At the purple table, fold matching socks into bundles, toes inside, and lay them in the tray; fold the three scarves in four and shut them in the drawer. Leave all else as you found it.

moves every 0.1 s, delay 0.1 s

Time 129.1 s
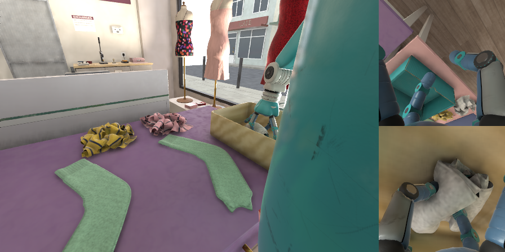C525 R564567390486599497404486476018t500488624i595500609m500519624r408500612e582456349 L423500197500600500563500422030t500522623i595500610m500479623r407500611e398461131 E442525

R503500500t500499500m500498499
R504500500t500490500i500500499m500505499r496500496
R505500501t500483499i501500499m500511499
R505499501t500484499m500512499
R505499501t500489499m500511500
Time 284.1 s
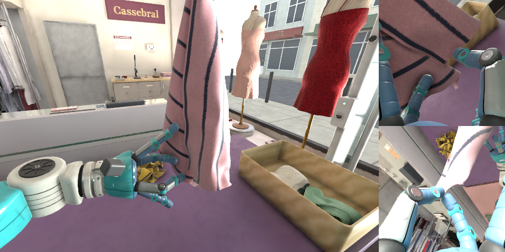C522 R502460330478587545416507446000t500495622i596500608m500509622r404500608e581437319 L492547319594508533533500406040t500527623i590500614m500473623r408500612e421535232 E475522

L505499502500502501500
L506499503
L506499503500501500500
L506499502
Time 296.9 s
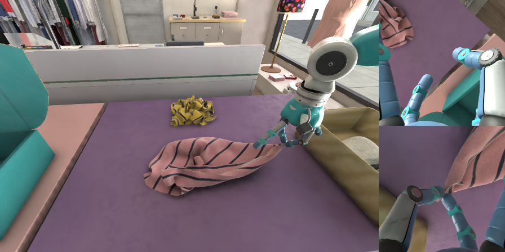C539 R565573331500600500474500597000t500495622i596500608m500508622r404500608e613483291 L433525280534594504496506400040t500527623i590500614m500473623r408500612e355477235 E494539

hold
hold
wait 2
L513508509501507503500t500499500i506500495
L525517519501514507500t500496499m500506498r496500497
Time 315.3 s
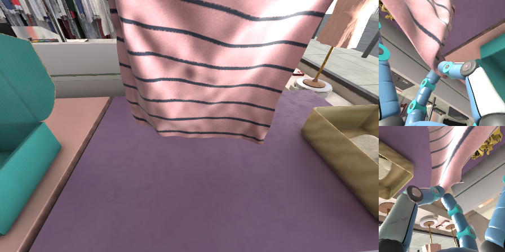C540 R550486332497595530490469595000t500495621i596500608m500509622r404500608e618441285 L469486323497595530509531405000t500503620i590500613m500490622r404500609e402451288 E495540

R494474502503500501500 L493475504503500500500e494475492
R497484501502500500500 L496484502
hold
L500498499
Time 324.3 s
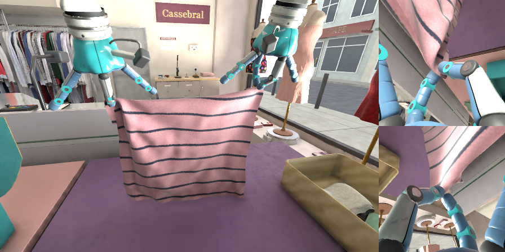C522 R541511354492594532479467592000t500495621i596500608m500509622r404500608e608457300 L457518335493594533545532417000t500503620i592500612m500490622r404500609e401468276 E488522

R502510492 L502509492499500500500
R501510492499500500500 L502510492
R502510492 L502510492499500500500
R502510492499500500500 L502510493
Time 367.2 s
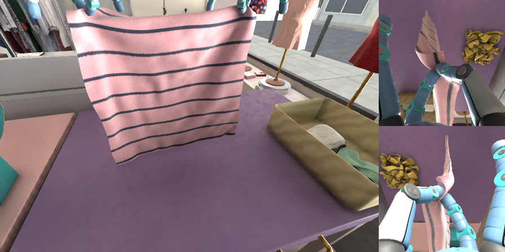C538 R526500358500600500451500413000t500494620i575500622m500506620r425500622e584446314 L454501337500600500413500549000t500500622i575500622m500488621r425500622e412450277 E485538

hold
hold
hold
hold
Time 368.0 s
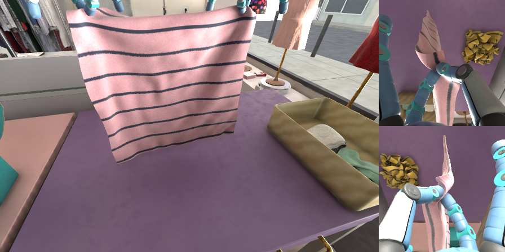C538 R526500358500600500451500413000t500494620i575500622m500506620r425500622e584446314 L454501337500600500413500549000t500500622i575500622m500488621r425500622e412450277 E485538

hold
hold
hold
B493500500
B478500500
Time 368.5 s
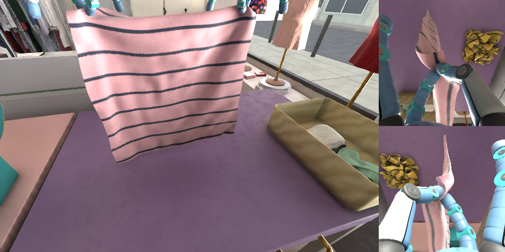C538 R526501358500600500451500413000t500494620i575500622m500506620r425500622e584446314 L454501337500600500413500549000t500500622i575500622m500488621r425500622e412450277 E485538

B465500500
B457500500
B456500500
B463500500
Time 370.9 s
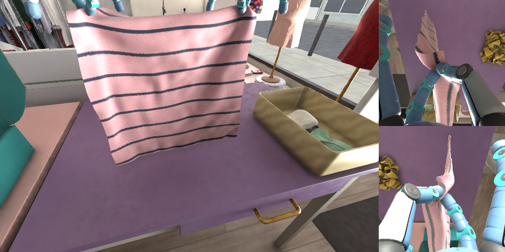C538 R526500358500600500451500413000t500494620i575500622m500506620r425500622e584446314 L454501337500600500413500549000t500500622i575500622m500488621r425500622e412450277 E485538

hold
hold
hold
hold
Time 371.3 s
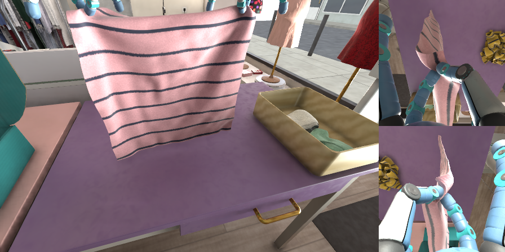C538 R526500358500600500451500413000t500494620i575500622m500506620r425500622e584446314 L454501337500600500413500549000t500500622i575500622m500488621r425500622e412450277 E485538

hold
hold
hold
hold
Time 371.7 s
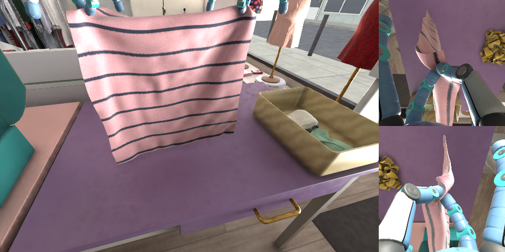C538 R526500358500600500451500413000t500494620i575500622m500506620r425500622e584446314 L454501337500600500413500549000t500500622i575500622m500488621r425500622e412450277 E485538

hold
hold
hold
hold
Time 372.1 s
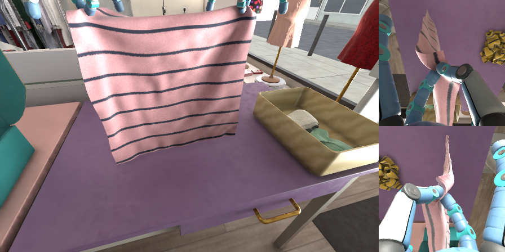C538 R526500358500600500451500413000t500494620i575500622m500506620r425500622e584446314 L454501337500600500413500549000t500500622i575500622m500488621r425500622e412450277 E485538

hold
hold
hold
hold
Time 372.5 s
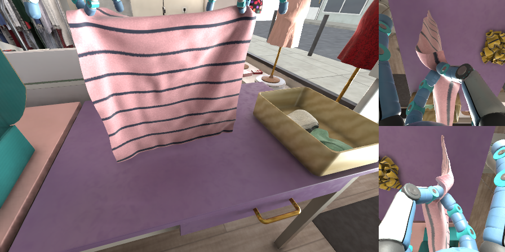C538 R526500358500600500451500413000t500494620i575500622m500506620r425500622e584446314 L454501337500600500413500549000t500500622i575500622m500488621r425500622e412450277 E485538

hold
hold
hold
hold
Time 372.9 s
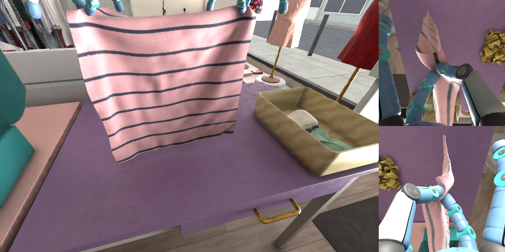C538 R526500358500600500451500413000t500494620i575500622m500506620r425500622e584446314 L454501337500600500413500549000t500500622i575500622m500488621r425500622e412450277 E485538

hold
hold
hold
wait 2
Lm500530478
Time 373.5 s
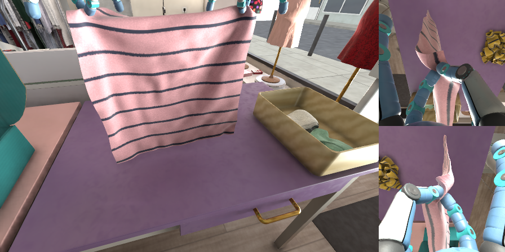C538 R526500358500600500451500413000t500494620i575500622m500506620r425500622e584446314 L454501337500600500413500549000t500500622i575500622m500488621r425500622e412450277 E485538

hold
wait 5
R503506490 L503506490
R505514482 L505514482
R506517480 L505517480
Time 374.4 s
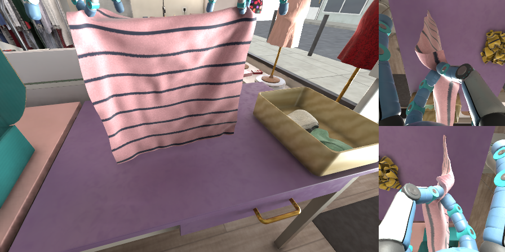C538 R527502357500600500452500413000t500494620i575500622m500506620r425500622e585446314 L454502336500600500413500549000t500500622i575500622m500488621r425500622e411450277 E485538

R506516480 L505516480
R506517480 L506517480
R506516480 L506517480
R506517479 L506517480
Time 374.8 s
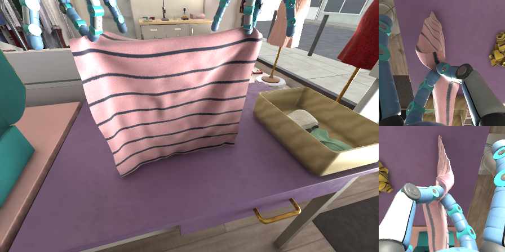C538 R529510348500600500451500413000t500494620i575500622m500506620r425500622e592449313 L456510328500600500413500549000t500500622i575500622m500488621r425500622e405454276 E485538

R506517480 L505516480
R506517480 L505517480e494505498
R506516480e508503497 L505517480
R506516480 L506516480
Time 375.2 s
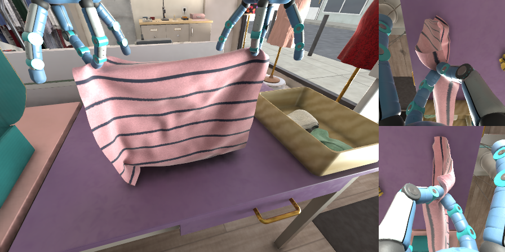C538 R532518340500600500452500413000t500494620i575500622m500506620r425500622e597452311 L459518319500600500413500549000t500500622i575500622m500488621r425500622e401457274 E485538

R506516480 L506516480
R505517480 L505517480
R505516480 L505517481
R506517480 L505517481
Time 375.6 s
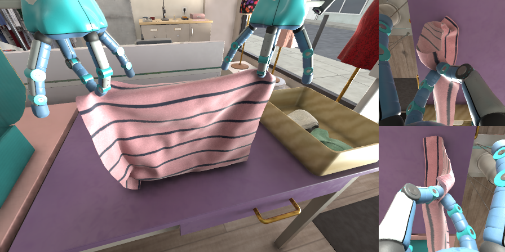C538 R534526331500600500452500412000t500494620i575500622m500506620r425500622e601454310 L461526310500600500413500549000t500500622i575500622m500488621r425500622e399460274 E485538

R506517480 L506517480
R506517480 L506517480
R506516480 L506517480
R505516480 L505516480
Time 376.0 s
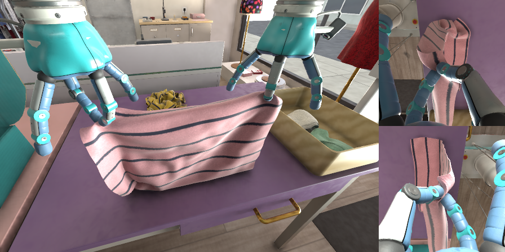C538 R536534323500600500452500412000t500494620i575500622m500506620r425500622e604457309 L464534302500600500413500549000t500500622i575500622m500488621r425500622e398465273 E485538

R506517480 L505517480
R506517481 L506516481
R506516480e502506499 L506517480
R505516480e500507500 L505517480
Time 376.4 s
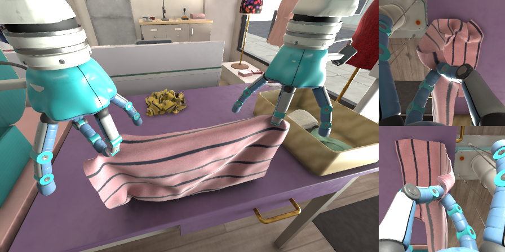C538 R539542314500600500452500412000t500494620i575500622m500506620r425500622e606462308 L466542294500600500413500549000t500500622i575500622m500488621r425500622e399470273 E485538

R505516481 L505517480
R506517480 L506517481
R506517480 L506517481
R505517481 L505517480
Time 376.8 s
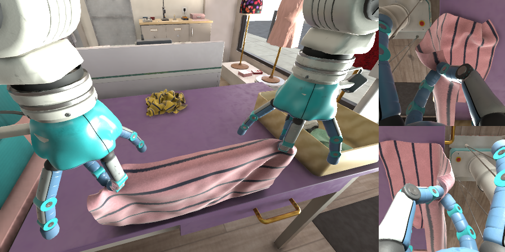C538 R541550306500600500452500412000t500494620i575500622m500506620r425500622e607466308 L469550285500600500413500549000t500500622i575500622m500488621r425500622e400475273 E485538

R505515482 L505515482
R503509488 L503509488
hold
R501499499 L500499499
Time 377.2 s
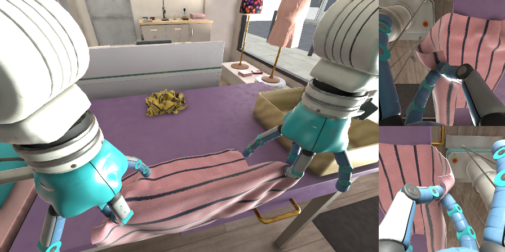C538 R543557299500600500452500412000t500494620i575500622m500506620r425500622e608471307 L470557278500600500413500549000t500500622i575500622m500488621r425500622e401481273 E485538

hold
hold
hold
L500499499501500500500
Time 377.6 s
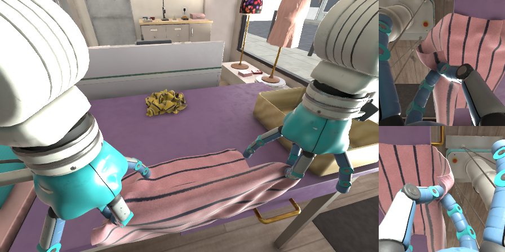C538 R543557299500600500452500412000t500494620i575500622m500506620r425500622e608471307 L470557278500600500413500549000t500500622i575500622m500488621r425500622e401481273 E485538

hold
hold
hold
R497487511 L497487511
R494476522 L493476523
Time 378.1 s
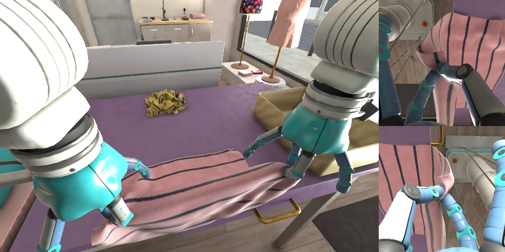C538 R543557299500600500452500412000t500494620i575500622m500506620r425500622e608471307 L470557278500600500413500549000t500500622i575500622m500488621r425500622e401481273 E485538

R492472526 L492472527
R492473526 L493472525
R493473526 L493472525
R493473525 L493472525e498479501
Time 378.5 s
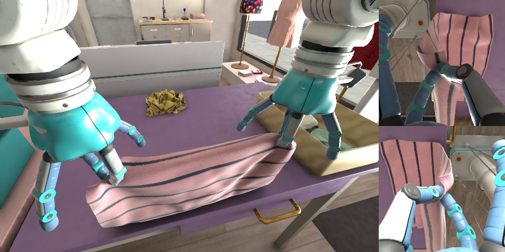C538 R540546310500600500452500412000t500494620i575500622m500506620r425500622e607463308 L467546289500600500413500549000t500500622i575500622m500488621r425500622e399473273 E485538

R492472526 L492472526
R493472526 L493472526
R493472526 L492472526
R493473526 L492472525
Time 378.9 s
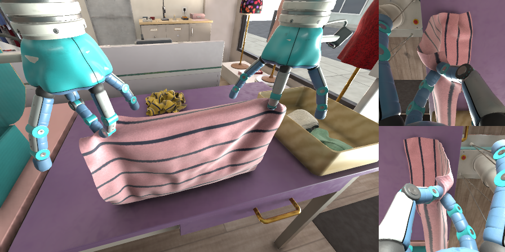C538 R537534322500600500452500412000t500494620i575500622m500506620r425500622e604457309 L464534301500600501413500549000t500500622i575500622m500488621r425500622e398464273 E485538

R492473525e489487504 L493473525
R492473525 L493473525
R493473525 L493473525
R493473525 L493473525
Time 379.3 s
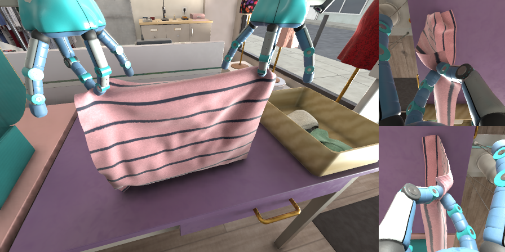C538 R533523333500600500452500412000t500494620i575500622m500506620r425500622e600452310 L460523313500600501413500549000t500500622i575500622m500488621r425500622e399459274 E485538

R493474525 L493474525
R493476525 L493476524
R493481522 L494481522
R494486520 L494486520
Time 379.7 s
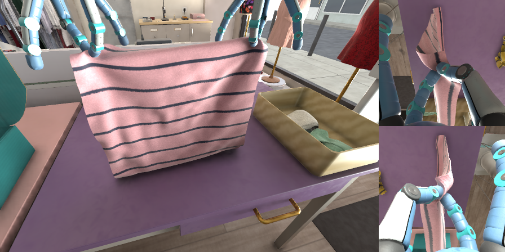C538 R530512345500600500452500413000t500494620i575500622m500506620r425500622e594449312 L457512324500600501413500549000t500500622i575500622m500488621r425500622e403454275 E485538

R495488520 L494487519
R494488520 L495487520
R494488520 L495489520
R495490519e484497503 L495490518
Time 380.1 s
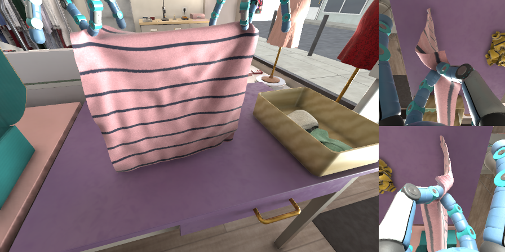C538 R527507354500600499452500413000t500494620i575500622m500506620r425500622e587449314 L454507334500600501413500549000t500500622i575500622m500488621r425500622e408453277 E485538

R495494517e484498503 L495493517500500500500
R495497514 L496497514
R496498514 L496499514
R496498514 L496499514
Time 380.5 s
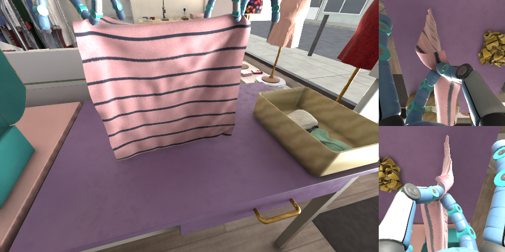C538 R525504362500600499451500413000t500494620i575500622m500506620r425500622e580448316 L452504342501600500413500549000t500500622i575500622m500488621r425500622e415453279 E485538

R496499514 L496498514
R496499513 L497498513
R498498507 L498498507
hold
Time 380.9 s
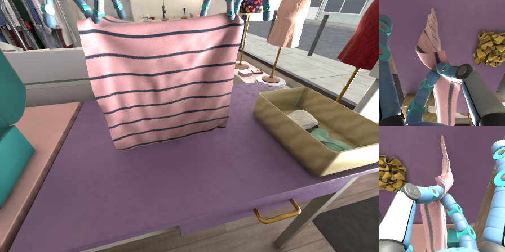C538 R523505369500600500451500413000t500494620i575500622m500506620r425500622e573450317 L450505348501600500413500549000t500500622i575500622m500488621r425500622e423454280 E485538

R500498499 L500498499
hold
hold
hold
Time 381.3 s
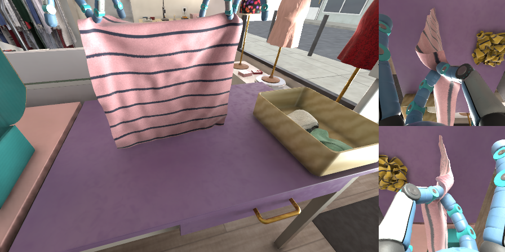C538 R523504370500600500451500413000t500494620i575500622m500506620r425500622e573450317 L450504349500600501413500549000t500500622i575500622m500488621r425500622e424454281 E485538

hold
hold
hold
hold
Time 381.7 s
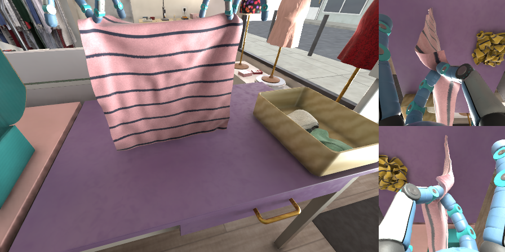C538 R523504370500600500451500413000t500494620i575500622m500506620r425500622e573450317 L450504349500600501413500549000t500500622i575500622m500488621r425500622e424454281 E485538

hold
hold
hold
hold
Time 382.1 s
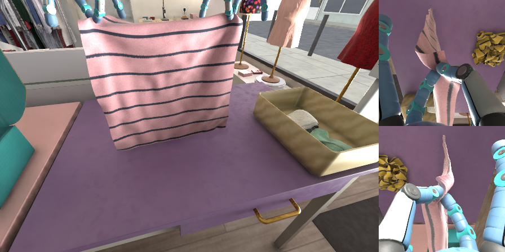C538 R523505370500600500451500413000t500494620i575500622m500506620r425500622e573450317 L450504349500600501413500549000t500500622i575500622m500488621r425500622e424454281 E485538

hold
R502503495 L501503496
R503507492 L502507492
R503508491 L502508490
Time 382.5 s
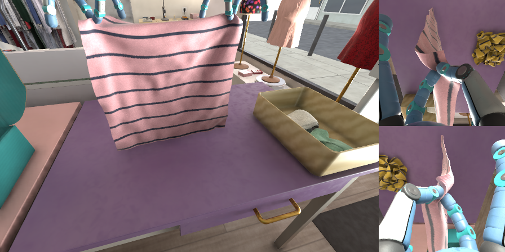C538 R523505369500600500452500413000t500494620i575500622m500506620r425500622e574451317 L450505349500600501413500549000t500500622i575500622m500488621r425500622e423454280 E485538

R502508491 L502508491
R503509491 L502509491e492500500
R503508491 L503508491e492500499
R503507489 L503506489
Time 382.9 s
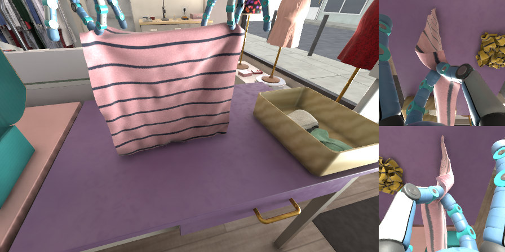C538 R524510366500600500451500413000t500494620i575500622m500506620r425500622e578452317 L451510345500600501413500549000t500500622i575500622m500488621r425500622e418455280 E485538

R504505487 L503506487
R504504486 L504505485
R504503485e512498497 L505504484
R505503484e511495497 L504503485
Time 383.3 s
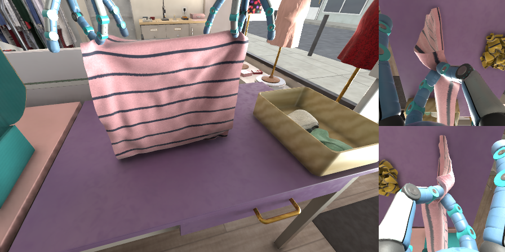C538 R526513361500600500451500413000t500494620i575500622m500506620r425500622e582453316 L453513340500600501413500549000t500500622i575500622m500488621r425500622e413456278 E485538

R505503483e511496497 L504503484
R504504484e512502497 L504504484
R505507484e512503497 L504506484
R505511482 L505511483
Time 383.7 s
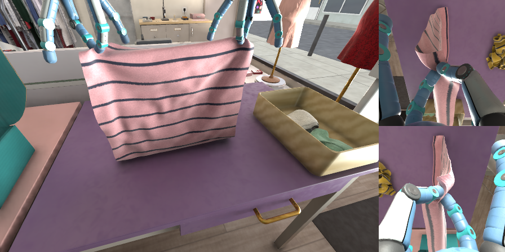C538 R528515354500600500451500413000t500494620i575500622m500506620r425500622e588452315 L455515333500600501413500549000t500500622i575500622m500488621r425500622e408457277 E485538

R505515481 L505515481
R506516481 L505516481
R506516481 L505516481
R506516481 L506517481
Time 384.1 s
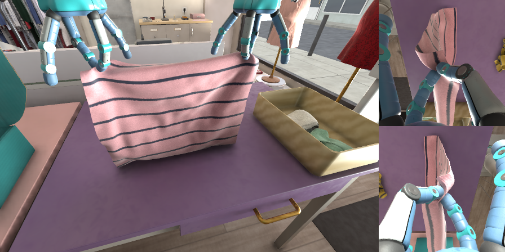C538 R530522346500600500452500413000t500494620i575500622m500506620r425500622e593454313 L457522326500600501413500549000t500500622i575500622m500488621r425500622e404459276 E485538

R505516482 L505516482
R505516482 L505516482
R505516481 L505516481e497505499
R506516481 L505516481
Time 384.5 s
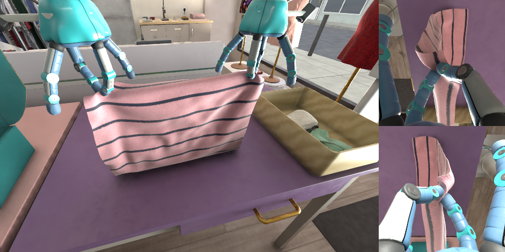C538 R532530338500600500452500412000t500494620i575500622m500506620r425500622e597457312 L459530318500600500413500549000t500500622i575500622m500488621r425500622e401463275 E485538

R506517481e505503498 L505516481
R505516481e505503498 L505516481
R505515482 L505517482
R506516481 L505517482
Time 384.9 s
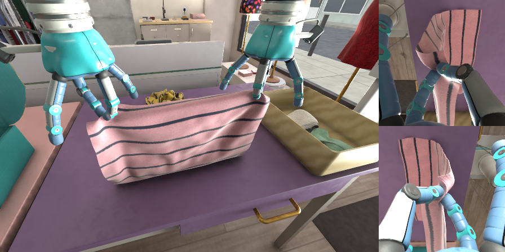C538 R534537331500600500452500412000t500494620i575500622m500506620r425500622e599458311 L461537310500600500413500549000t500500622i575500622m500488621r425500622e400466274 E485538

R506516481 L506516481
R505516482 L505516481
R505516482 L505516482
R505517481 L505516482
